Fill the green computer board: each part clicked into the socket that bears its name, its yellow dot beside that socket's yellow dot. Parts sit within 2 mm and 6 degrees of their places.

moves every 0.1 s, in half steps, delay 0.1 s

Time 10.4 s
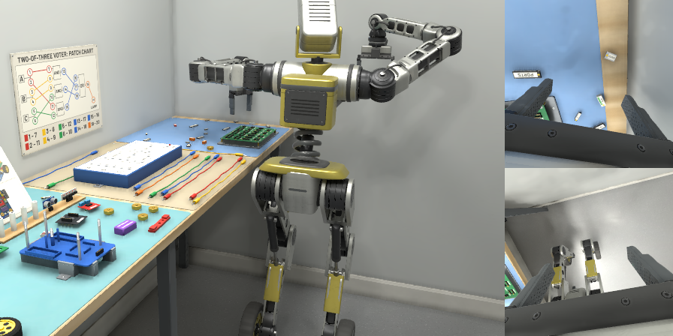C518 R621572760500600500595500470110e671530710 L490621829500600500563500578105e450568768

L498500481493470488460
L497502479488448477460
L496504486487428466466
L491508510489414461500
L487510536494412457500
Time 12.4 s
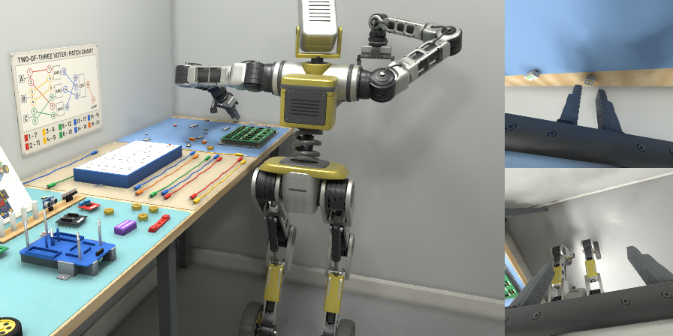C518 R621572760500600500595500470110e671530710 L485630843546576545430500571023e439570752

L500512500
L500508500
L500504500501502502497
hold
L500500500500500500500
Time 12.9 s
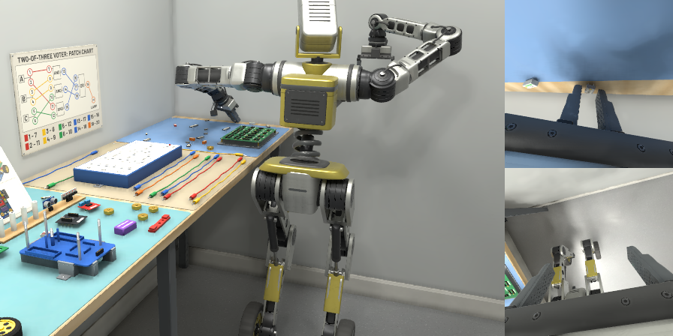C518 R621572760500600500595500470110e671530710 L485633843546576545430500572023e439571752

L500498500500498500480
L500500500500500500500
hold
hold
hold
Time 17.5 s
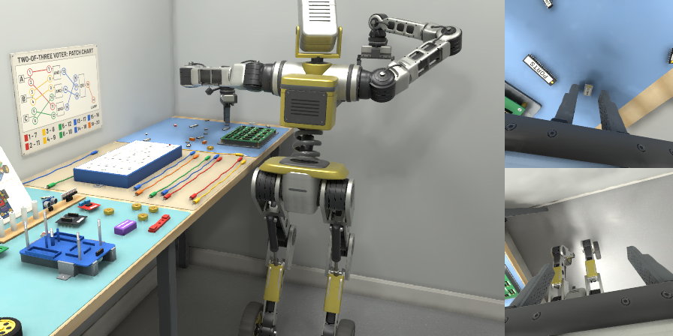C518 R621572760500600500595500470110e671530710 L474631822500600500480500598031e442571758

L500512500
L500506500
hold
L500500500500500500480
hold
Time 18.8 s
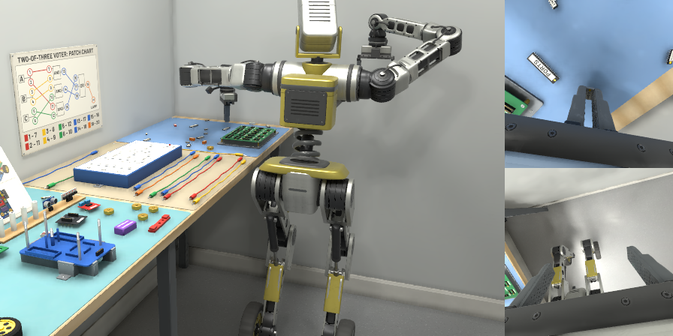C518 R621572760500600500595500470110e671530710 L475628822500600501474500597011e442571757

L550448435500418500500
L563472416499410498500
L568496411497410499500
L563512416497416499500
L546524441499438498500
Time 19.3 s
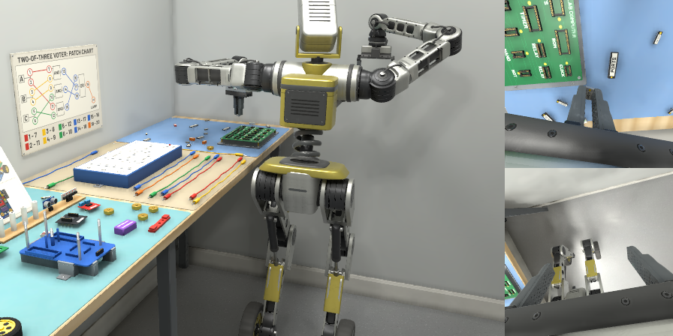C518 R621572760500600500595500470110e671530710 L488618804500600501419499559011e438568752

L524530470499466498500
L509524490497486499500
hold
hold
hold
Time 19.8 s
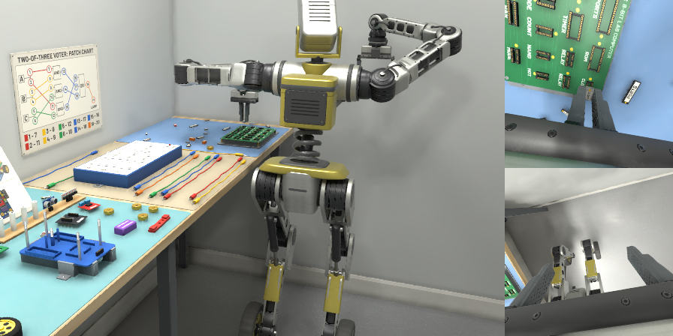C518 R621572760500600500595500470110e671530710 L494623796500600500405500531011e438568751

L499508503
L499516503
L500518500
L500514500
L500510500
L500508500
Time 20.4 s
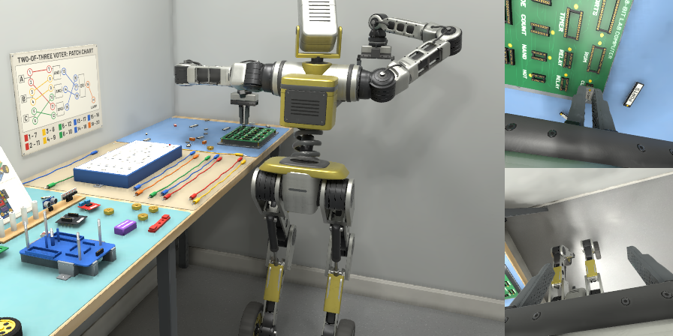C518 R621572760500600500595500470110e671530710 L494627796500600500405500531011e438569751

L500506500
L498506501
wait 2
L500514500
L500522500
L500530500500500500500
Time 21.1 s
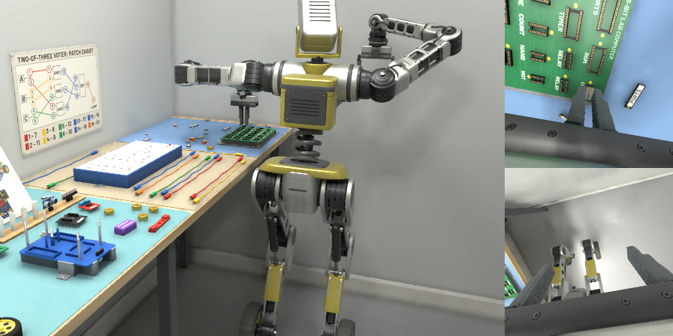C518 R621572760500600500595500470110e671530710 L494628796500600500405500531011e438569751

L498534501
L498534501
L498532501
L498520501
L498508501
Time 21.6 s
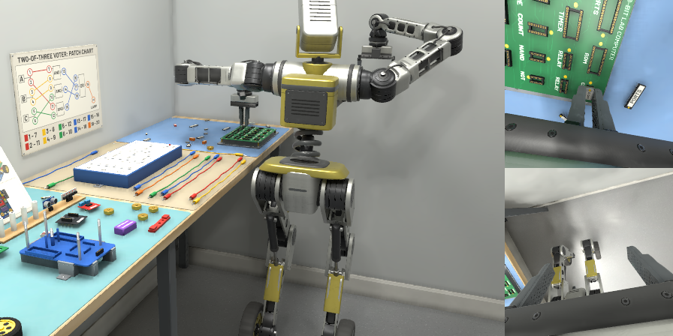C518 R621572760500600500595500470110e671530710 L494628796500600501405500531011e438569751

L498502501
L498498501
hold
hold
L499498503500500500510
L498498501500500500507
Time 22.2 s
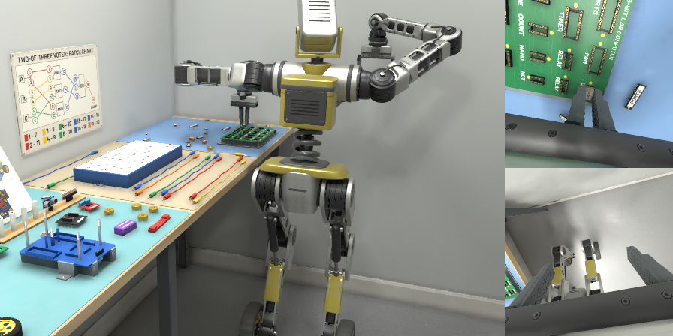C518 R621572760500600500595500470110e671530710 L494628796500600500405500531011e438569751

hold
hold
L502496499
L503486501
L496474502500500500517
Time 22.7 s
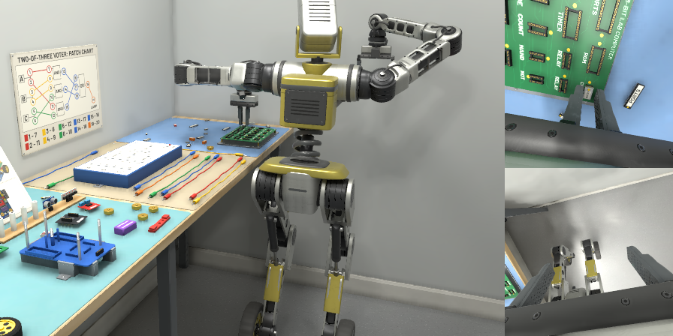C518 R621572760500600500595500470110e671530710 L494627796500600500405500531018e438569751

L477466508498502501500
L457466517495506502500
L435482526493510503500
L420502531493512503500
L428526525493512503500
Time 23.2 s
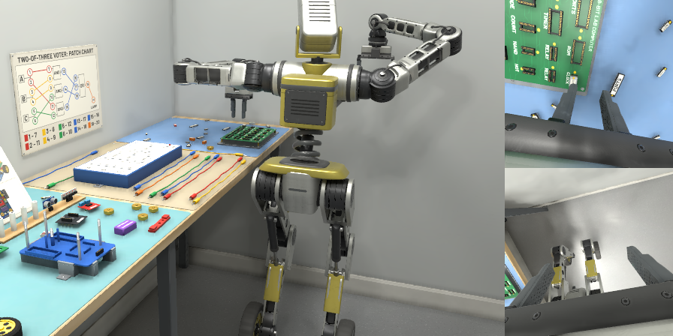C518 R621572760500600500595500470110e671530710 L486620800499600497406500535035e437567749

L453544516493510503500
L477542508495506504500
L493532503
L498516501500502500500
hold
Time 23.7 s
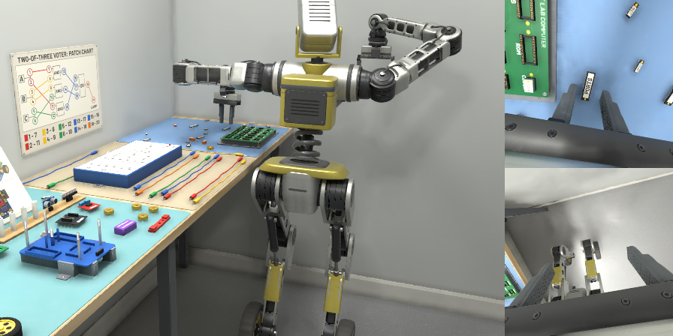C518 R621572760500600500595500470110e671530710 L474629804496600492409500542035e437568748

L500500500
hold
L502502499500500500492
L502510499
L502518499500500500497
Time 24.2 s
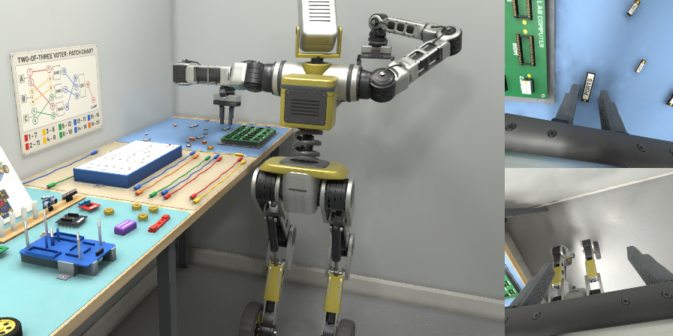C518 R621572760500600500595500470110e671530710 L474629804496600492410500543027e437568748

L502520499
L500516500
L500510500
L500506500
hold
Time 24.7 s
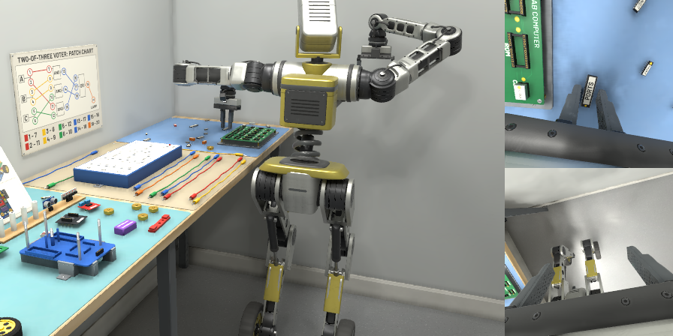C518 R621572760500600500595500470110e671530710 L475633804496600492410500543024e437568749

hold
L500500500500500500476
hold
hold
hold
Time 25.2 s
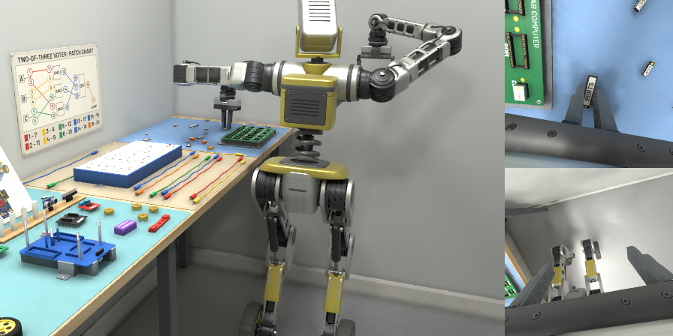C518 R621572760500600500595500470110e671530710 L475634804496600492410500543015e437569749

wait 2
L500480500
L500458496
L508440474500496500500
L518438446500492500500
L531456410500490500500
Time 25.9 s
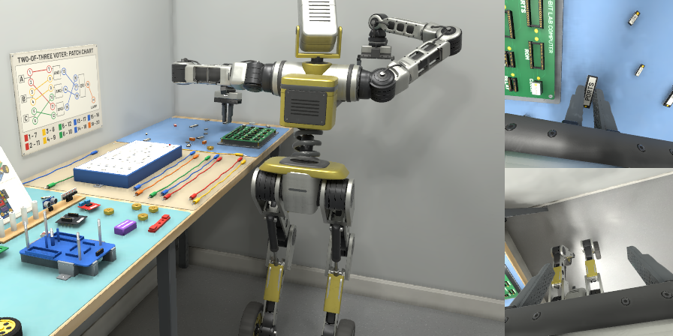C518 R621572760500600500595500470110e671530710 L476624800497600492409500541015e436567747

L538478387500490500500e480478439
L539496385498490501500e483484442
L536506397497490499500e486488447
L525518432497492499500
L512524468
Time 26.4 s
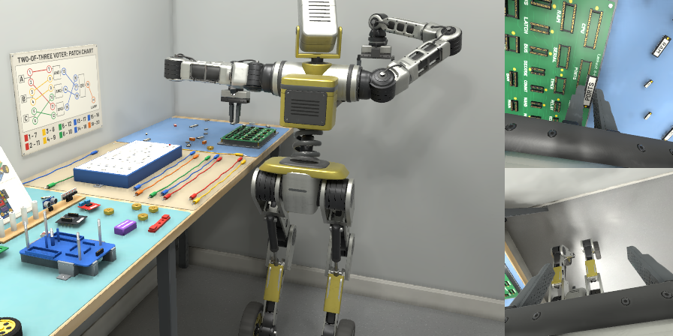C518 R621571760500600500595500470110e670530710 L485621773497600492405499532015e432561732

L502518490
hold
hold
L500500500
L500502500
L500508500
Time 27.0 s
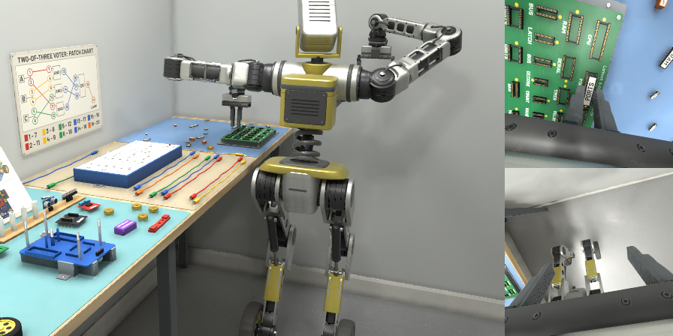C518 R621572760500600500595500470110e671530710 L486624771497600492405500532015e431561731

L502516499
L503516501
L500514500
L500510500
L500508500
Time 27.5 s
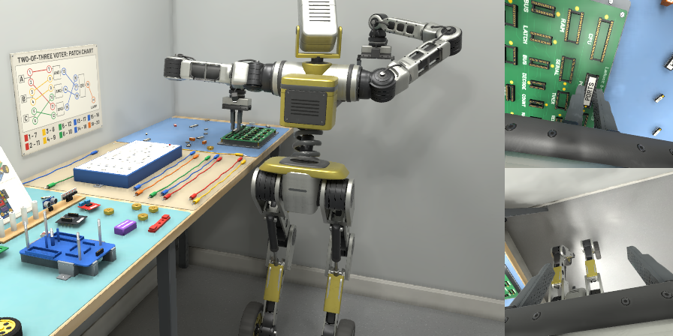C518 R621572760500600500595500470110e671530710 L486627771497600492405500532015e431561731

L500506500
L500506500
L500506500
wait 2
L500512500
L500520500
L500526500
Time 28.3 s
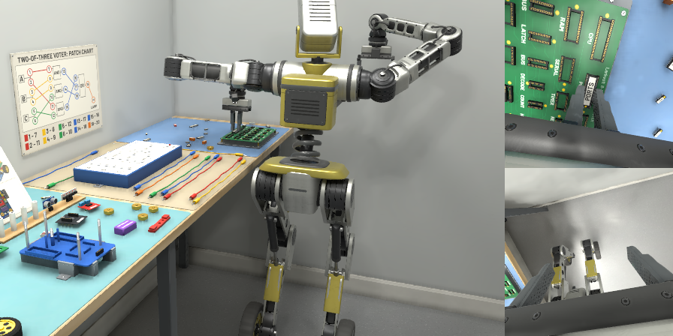C518 R621572760500600500595500470110e671530710 L486628771497600492405499532015e431561732

L500528500
L500530500499500498500
L500528500
L500518500
L500506500
L500500500
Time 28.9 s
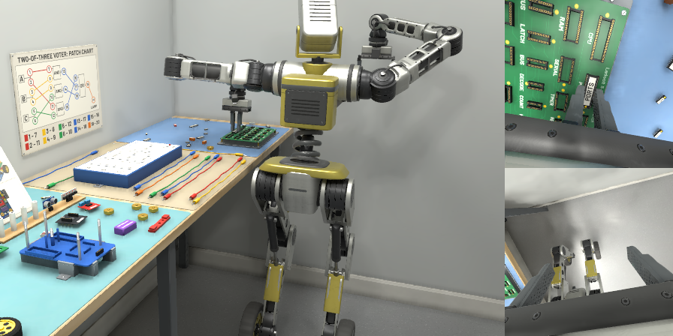C518 R621572760500600500595500470110e671530710 L486628771497600492405499531015e431561732

L500496500
hold
hold
L500500500500500500500
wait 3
L500500500500500500510
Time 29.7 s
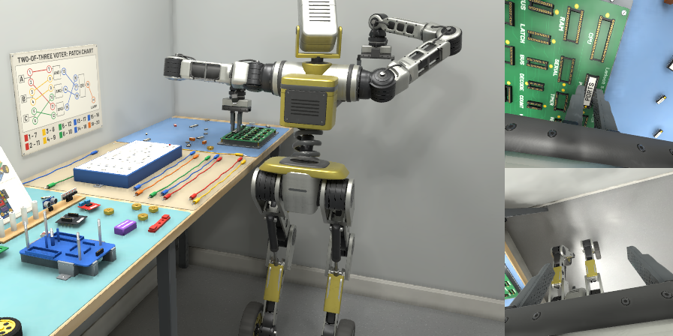C518 R621571760500600500595500470110e671530710 L486628771497600492405500531015e431561731

L500500500500500500507
L500498500
L500484500
L498468501499502498505
L473462508502512499500
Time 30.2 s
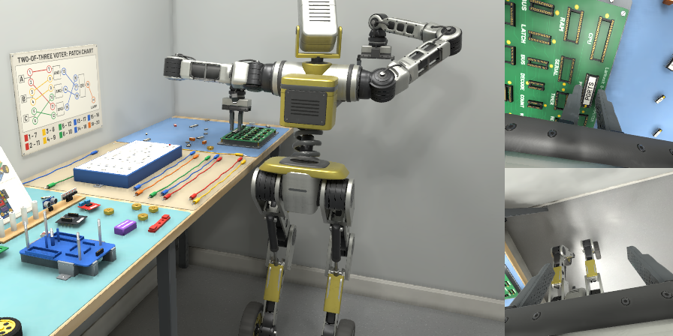C518 R621572760500600500595500470110e671530710 L486627771497600492405499531022e431561731

L437466516504524498500
L405480526505536498500
L385494533507546497500e498488431
L391518530507548495500
L407538527507544495500
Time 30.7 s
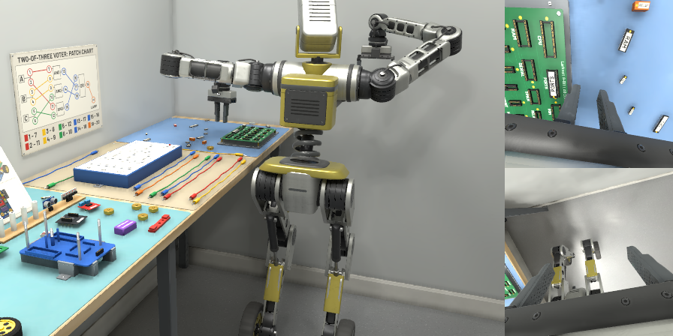C518 R621572760500600500595500470110e671529710 L467620776498600497416500554027e430557717

L440544517504530498500
L475538507502518499500
L496524502
hold
hold
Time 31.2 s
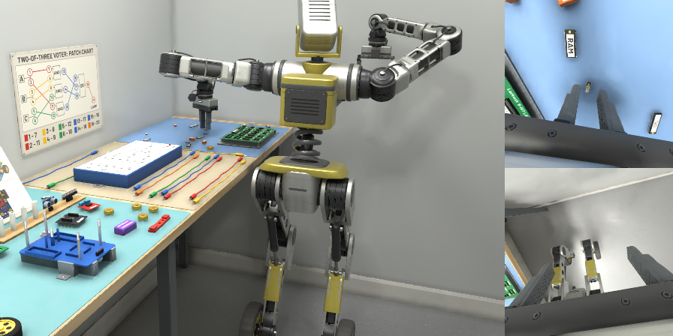C518 R621572760500600500595500470110e671529710 L454629780500600500431501573027e430556714

L500500500
L500502500501500502492
L500508500
L502518499500500500495
L502520499
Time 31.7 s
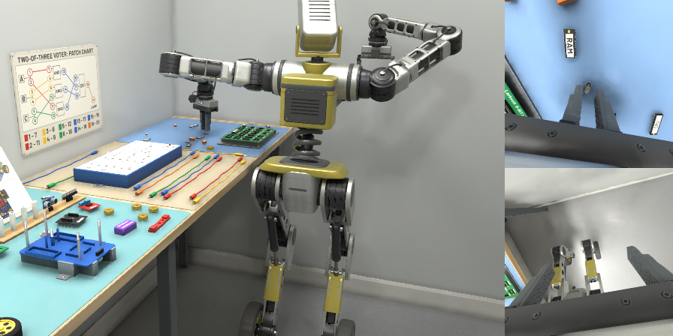C518 R621572760500600500595500470110e671529710 L454630780500600500431500573016e430556714

L502518499
L500512500
L500508500
hold
hold
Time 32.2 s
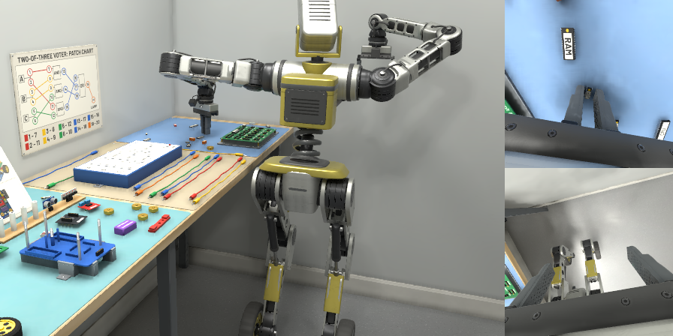C518 R621572760500600500595500470110e671529710 L454634780500600500431500573016e430556716

L500500500500500500484
hold
hold
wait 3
L500482500
L504462500500492500500
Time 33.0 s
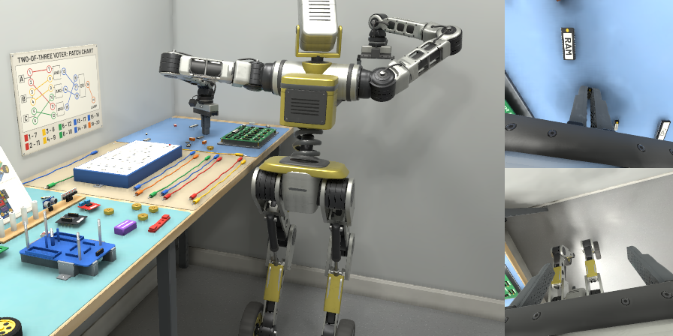C518 R621572760500600500595500470110e671529710 L454634780500600500431500573007e430556716

L526444504500462500500
L552440508500432500500e499510512
L575454513500414500500e499516538
L590472517499406498500e500520561
L598486518499404498500e502524574
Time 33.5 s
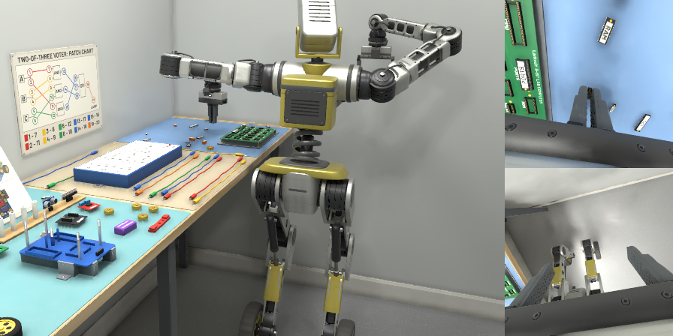C518 R621572760500600500595500470110e671530710 L464622781500600500407499537007e430557718

L599496518500404500500
L599500518500402500500
L599500518500402500500
L599502518500402500500
L597502517500404500500
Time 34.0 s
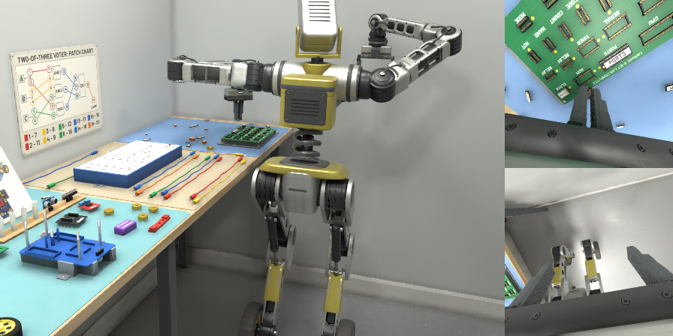C518 R621572760500600500595500470110e671530710 L488620786500600500408500460007e434564742

L588506516501414497500
L574510514501426497500
L547518508500450500500
L523524503500474500500
L507516501500490500500
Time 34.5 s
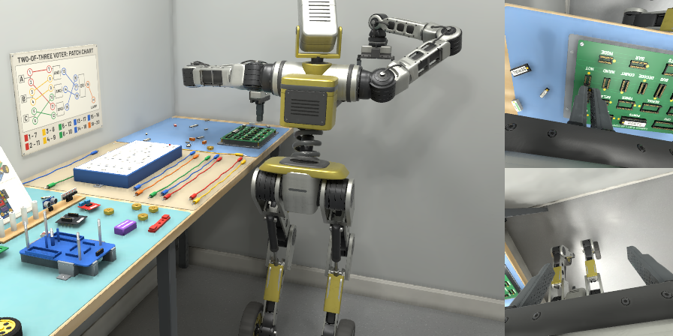C518 R621572760500600500595500470110e671530710 L511622790500600500464500407007e445572762

L500506500
hold
hold
L500508500
L500516500
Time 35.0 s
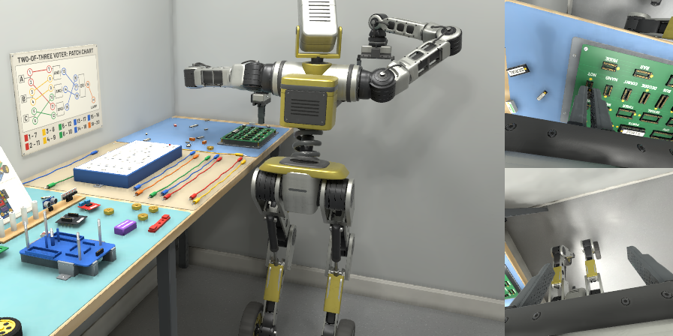C518 R621572760500600500595500470110e671530710 L512624790500600500468500405007e446573763

L500516500
L500512500
L500510500
L500508500
L500508500
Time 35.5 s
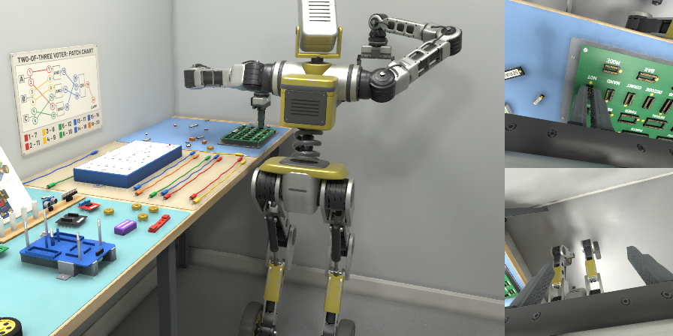C518 R621572760500600500595500470110e671530710 L512628790500600500468500405007e446574762

L499506498
L499506498
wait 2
L500514500
L500522500
L500528500
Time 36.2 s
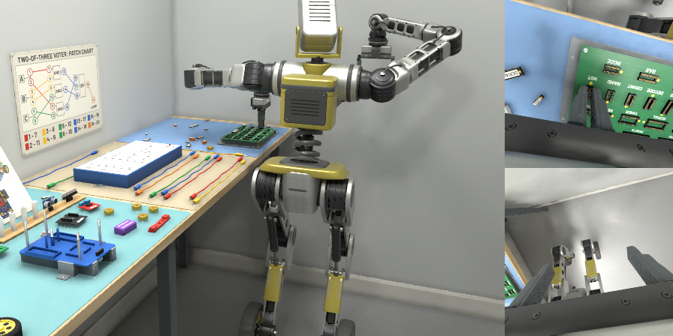C518 R621572760500600500595500470110e671530710 L512628790500600501468500405007e446574762

L499532498
L499532498
L499530498
L499520498
L499508498497500499500
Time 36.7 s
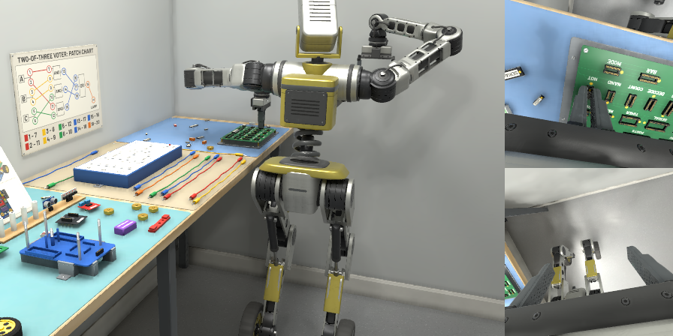C518 R621572760500600500595500470110e671530710 L512629790500600501468501405007e446574762

L499502498
L499498498
hold
L500496500
hold
hold
L500500500
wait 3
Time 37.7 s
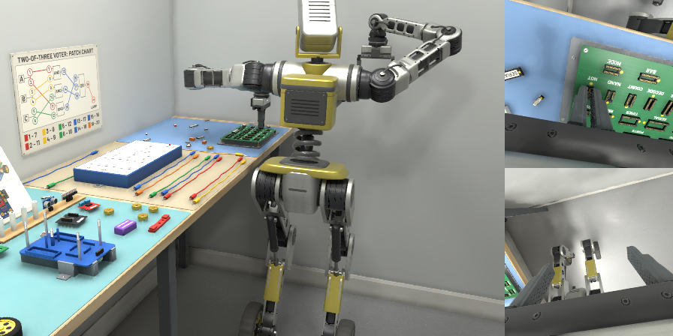C518 R621572760500600500595500470110e671530710 L512629790500600500468500405007e446574762

L500500500500500500510
L500500500500500500507
hold
hold
L500494500
L499476498
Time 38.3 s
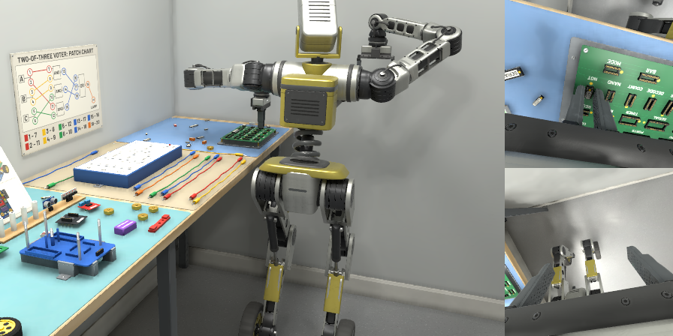C518 R621572760500600500595500470110e671530710 L512628790500600500468500405014e446574762

L486462502500502500522
L453462507499506498500
L421470513498510496500
L393482516498514496500
L380494520498516496500
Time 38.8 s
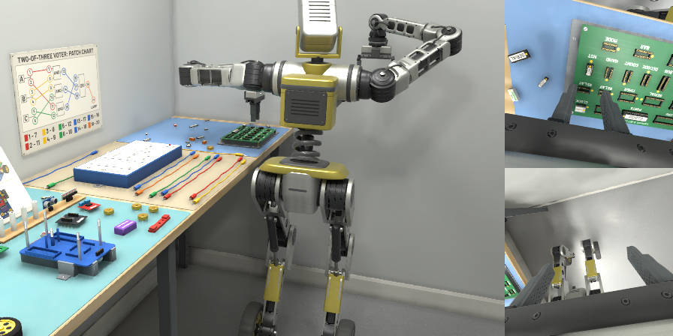C518 R621572760500600500595500470110e671530710 L506621791501600500466500406036e440569755

L374500520498518496500
L374502520498518496500
L374504520497518497500
L381512517497518497500
L395530515498518496500
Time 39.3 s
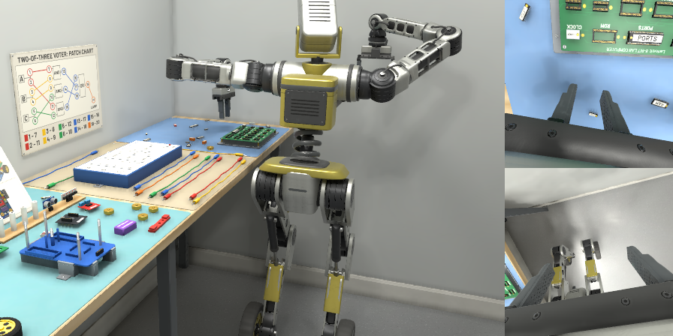C518 R621572760500600500595500470110e671530710 L470620797505600497451500413036e432561735

L421542513499514498500e497506493
L458540508499508498500e500508500
L486530504500504500500
L497516499
hold
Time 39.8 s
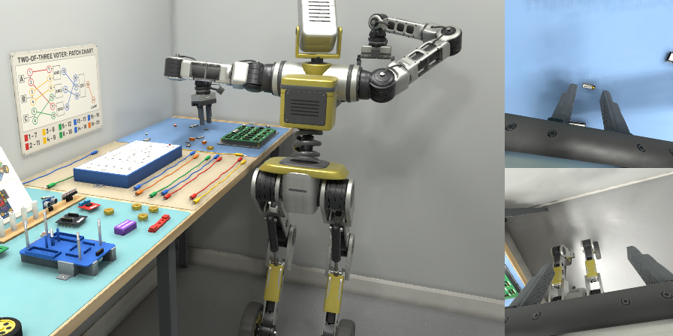C518 R621572760500600500595500470110e671530710 L453628799508600495442501418036e432561733

hold
L504510498506500508495
L504520498511502515492
L502522499
L500516500502500504500
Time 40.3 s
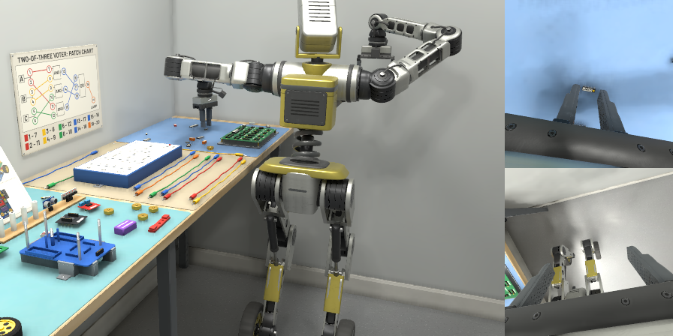C518 R621572760500600500595500470110e671530710 L453631799502600499442500419028e432561732

L500512500
L500506500
L500502500
hold
L500500500500500500472
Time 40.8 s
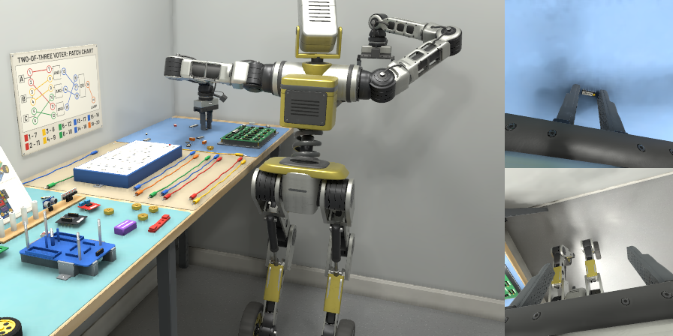C518 R621572760500600500595500470110e671530710 L453634799500600500442500419028e432561733

hold
hold
hold
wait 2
L500484500
L504464498500504500500
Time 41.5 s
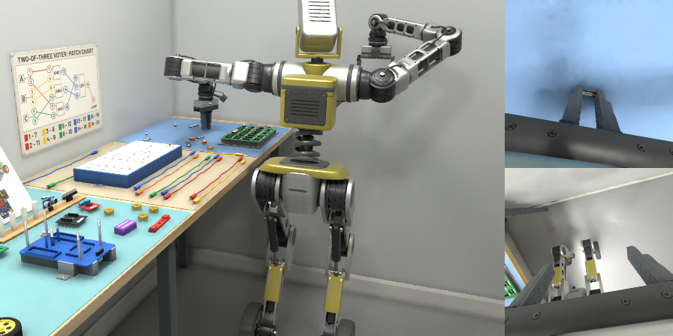C518 R621572760500600500595500470110e671530710 L453634799500600500442500419019e432561733

L527444492500522500500
L555436487500544500500
L585444480500560500500
L609460474500566500500
L621472471500570500500
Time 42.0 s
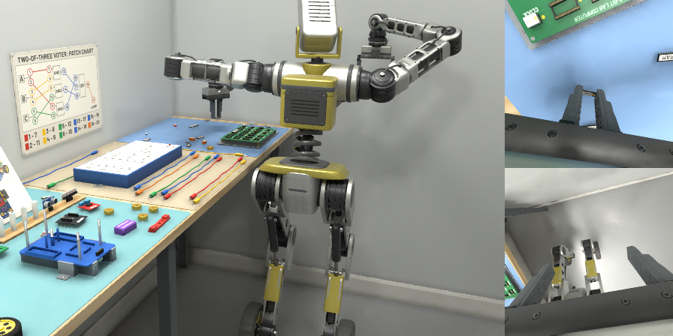C518 R621572760500600500595500470110e671530710 L467620796500600500417500444019e432560732

L622480471499570498500
L622488471499570498500
L622494471499570498500
L614496472500566500500e541528589
L598496475500556500500
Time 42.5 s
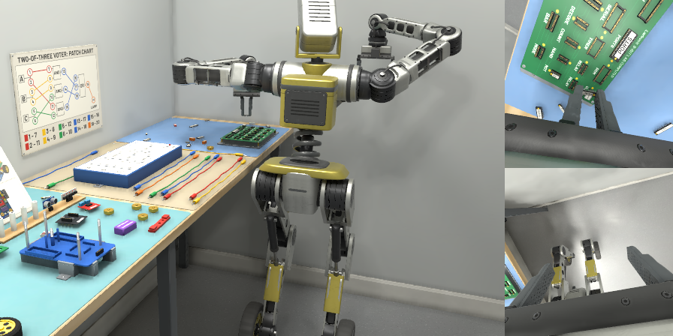C518 R621572760500600500595500470110e670530710 L499616788500600501400500505019e437567748

L571498482500540500500
L544500490497522499500
L520500496499510498500
L506500499
hold
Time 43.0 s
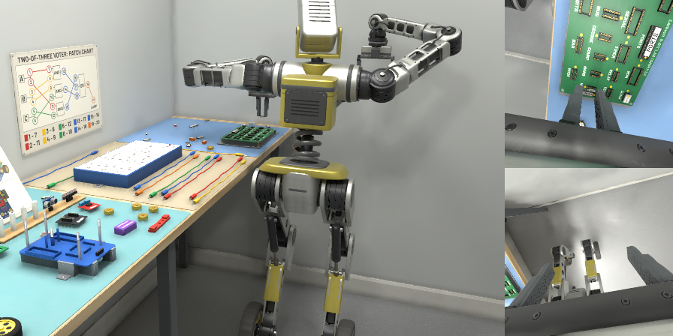C518 R621572760500600500595500470110e670530710 L513615784500600500405500532019e445571762

hold
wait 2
Le500486500
Le497478499
Le497478499
hold
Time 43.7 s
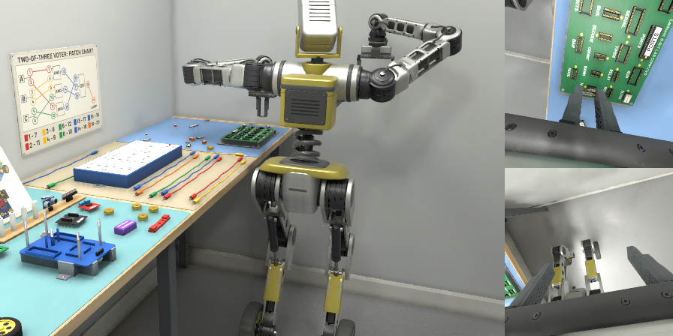C518 R621572760500600500595500470110e671530710 L513615784500600500405500531019e445568762

hold
hold
R492500477
R485500456
R484500448
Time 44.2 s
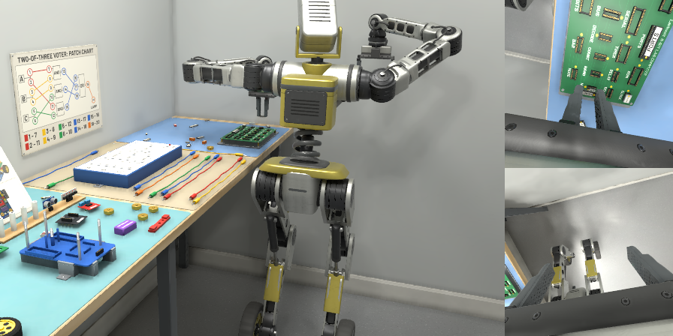C518 R620572759500600500595500470110e671530709 L513615784500600500405500531019e445567762

R487500455
R492500473
hold
hold
hold
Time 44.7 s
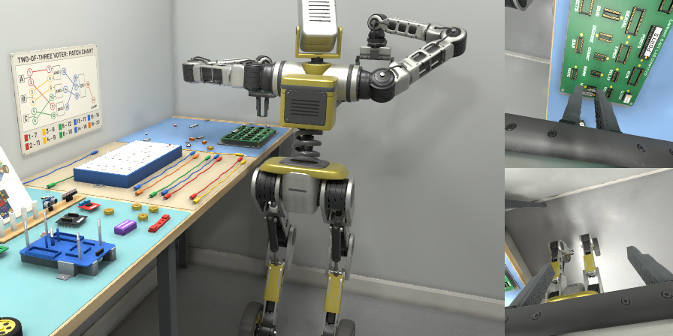C518 R618572749500600500595500470110e673530705 L513615784500600500405500531019e445567762

B496500503
B483500511
B467499522
L498498495 B457499529
B457499529
